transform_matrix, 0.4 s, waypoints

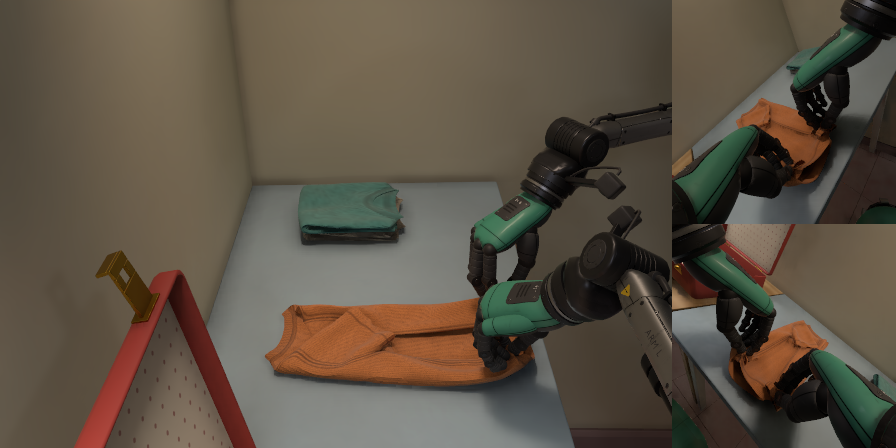R 303 -200 48, -2 18 -98, 96 28 3, 0, tips 17 43 122, 20 58 126, 4 58 126, -13 51 122, -28 53 109. L 314 -100 48, -7 -17 -98, -86 51 -3, 0, tips 16 -46 121, 22 -58 126, 3 -53 124, -12 -51 122, -27 -53 110. Base. Camera 499 539 630, 3 -85 -53, -100 0 -5
right matrix: -0.277 0.961 -0.018 0.303 0.945 0.275 0.179 -0.200 0.177 0.033 -0.984 0.048; gripper: 0.000; thumb: 0.017 0.043 0.122; index: 0.020 0.058 0.126; middle: 0.004 0.058 0.126; ring: -0.013 0.051 0.122; little: -0.028 0.053 0.109
left matrix: -0.508 -0.859 -0.070 0.314 -0.842 0.512 -0.170 -0.100 0.182 -0.027 -0.983 0.048; gripper: 0.000; thumb: 0.016 -0.046 0.121; index: 0.022 -0.058 0.126; middle: 0.003 -0.053 0.124; ring: -0.012 -0.051 0.122; little: -0.027 -0.053 0.110
base: 0.000 0.000 0.000

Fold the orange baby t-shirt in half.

right matrix: -0.235 0.972 -0.028 0.315 0.952 0.236 0.195 -0.202 0.196 0.019 -0.980 0.075; thumb: 0.019 0.068 0.110; index: 0.020 0.040 0.118; middle: 0.004 0.047 0.121; ring: -0.013 0.050 0.122
left matrix: -0.466 -0.880 -0.090 0.325 -0.861 0.474 -0.183 -0.100 0.203 -0.008 -0.979 0.074; thumb: 0.019 -0.068 0.109; index: 0.020 -0.039 0.118; middle: 0.004 -0.047 0.121; little: -0.027 -0.054 0.110
